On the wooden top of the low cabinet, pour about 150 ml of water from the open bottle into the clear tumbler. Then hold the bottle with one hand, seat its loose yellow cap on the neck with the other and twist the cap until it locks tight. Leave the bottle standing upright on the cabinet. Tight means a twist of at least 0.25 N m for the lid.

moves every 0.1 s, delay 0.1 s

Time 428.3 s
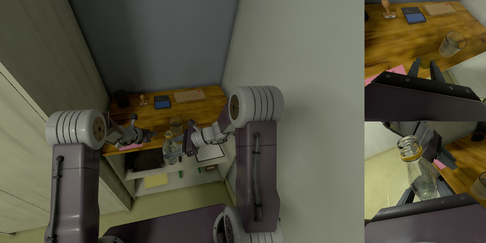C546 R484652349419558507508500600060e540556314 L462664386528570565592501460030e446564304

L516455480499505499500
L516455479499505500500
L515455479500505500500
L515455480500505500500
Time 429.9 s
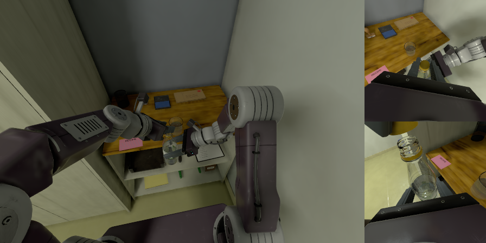C546 R484652350419559507509500600060e540556314 L489615351541570558581501441030e451539255

L500500499
hold
hold
L500500499
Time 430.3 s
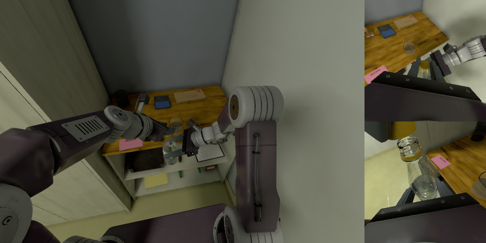C546 R484652349419559507509500600060e540556314 L490615351542571557581500441030e451539255

L499502500500501499500
L499504500
L500505500
L500504499
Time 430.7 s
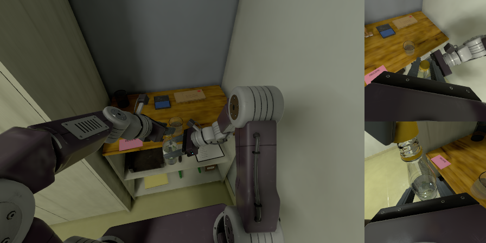C546 R484652349419559507509500600060e540556314 L490617351543570557580500440030e451539256

L500504498
L499503499
L500502499
L500501499
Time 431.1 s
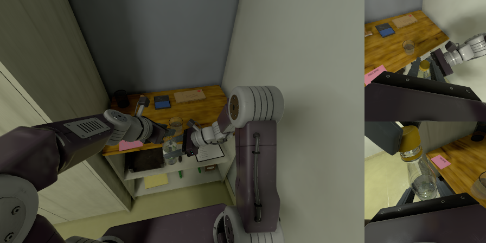C546 R484652349419559507509500600060e540556314 L490619351543570557580500440030e451540257

hold
hold
hold
hold
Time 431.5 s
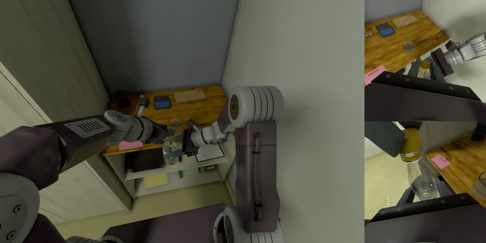C546 R484652349419559507509500600060e540556314 L490619351542570557580500440030e451540257

L500499499500500500518
hold
hold
hold
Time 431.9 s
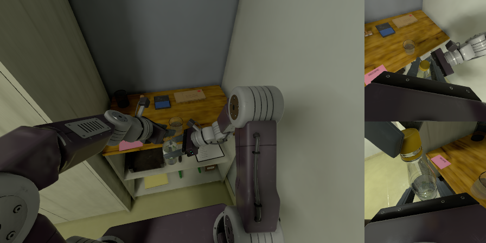C546 R484652349419559507508500600060e540556314 L490619351542570557580500440047e451540257

L501500498498501501500
L501500498494502505500
L501500498491503508500
L500500498488503510500
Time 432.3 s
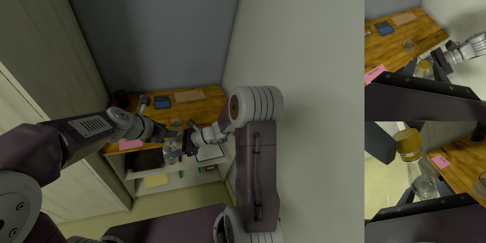C546 R484652349419559507509500600060e540556314 L490619351541574553579500439048e452540259

L498500498486503512500
L498500498486503513500
L498500498487503513500
L498501498487503512500
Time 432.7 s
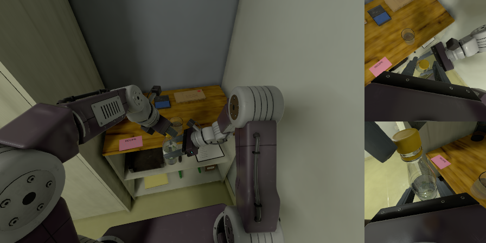C546 R484652349419559507509500600060e540556314 L490619350530588536576501435048e454541266

L498502497486504512500
L499502497486504512500
L499502497487503511500
L499502497489503510500
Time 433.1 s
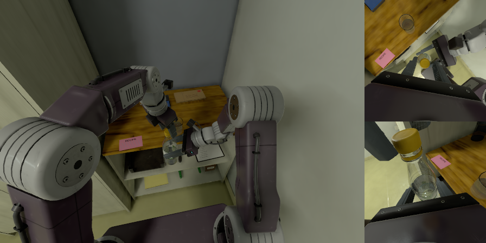C546 R484652349419559507509500600060e540556314 L489620350514598516572501431048e460546279

L499501497491503508500
L499501498493502506500
L499500498496501504500
hold
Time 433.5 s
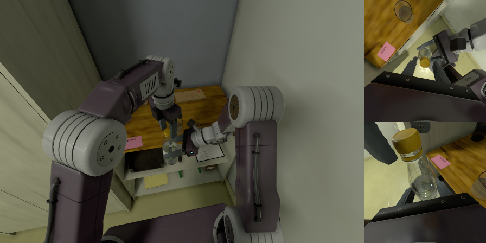C546 R484652349419559507509500600060e540556314 L489621349502600501570500428048e465552288

hold
hold
L500500499500500500460
L500500499500500500460
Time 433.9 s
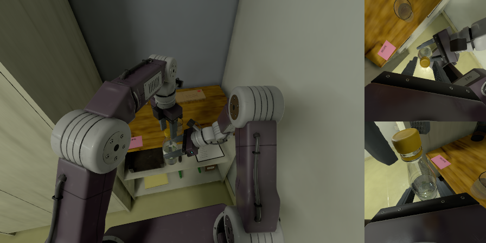C546 R484652349419559507509500600060e540556314 L489621349500600500570500428048e465553289

L499499499500500500460
L499499498500500500469
hold
hold
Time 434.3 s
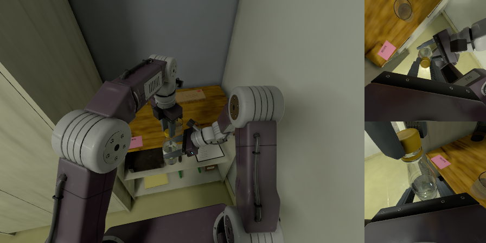C546 R484652349419559507508500600060e540556314 L489621349500600500570500428030e465553289

hold
hold
hold
hold
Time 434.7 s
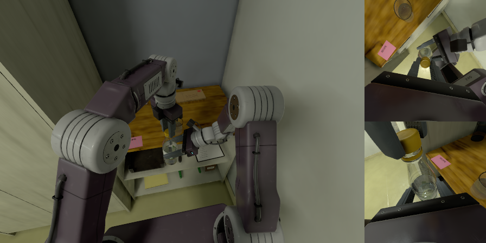C546 R484652349419559507508500600060e540556314 L489621349500600500570500428030e465553289

L500500498499509500500
L500500498499525500500
L500500499500539500500
L499501498500549500500
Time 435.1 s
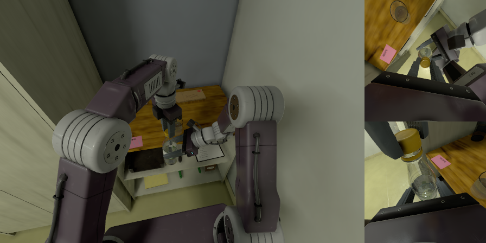C546 R484652349419559507509500600060e540556314 L489621349500600500557500418030e466553289

L499501498500555500500
L499500498500556500500
L500500499499556500500
L500501499499556500500
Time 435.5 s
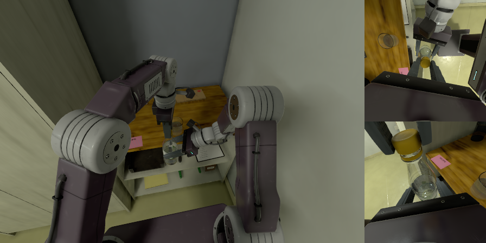C546 R484652349419559507509499600060e540556314 L489621349500600500483500402030e465553289

L500502499500556499500
L499502498500557499500
L499501498500557500500
L500501498500556500500
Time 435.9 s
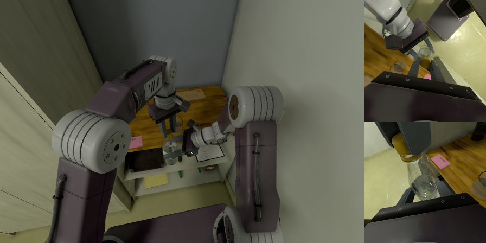C546 R484653349420559507509500600060e540556314 L488622349500600500415500447030e465553289

L500502499500556500500
L500502499499556499500
L500501499499556499500
L500501498500556500500
